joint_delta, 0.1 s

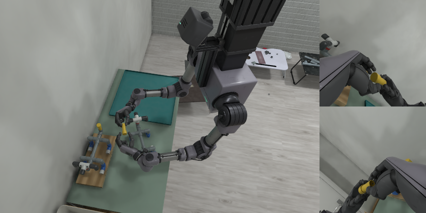R joints 6 1 94 89 -51 3, 534 -39 292, 3 100 0, 99 -3 14, 12, tips 15 30 124, 21 58 125, 5 56 125, -12 43 55, -28 40 51. L joints 8 1 92 90 -54 2, 534 32 291, -2 -100 1, -99 1 -14, 36, tips 15 -20 124, 23 -71 125, 5 -72 125, -11 -40 66, -27 -38 59. Torso joints 586. Base. Camera 496 645 1428, -15 -55 -82, -97 23 3

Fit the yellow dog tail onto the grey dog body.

R500500500500500500488t502521493i499490496m500490495r500500500l500500500 L501497500496500501492t500496500i500505500m500505500r500500500l500500500 B500500500
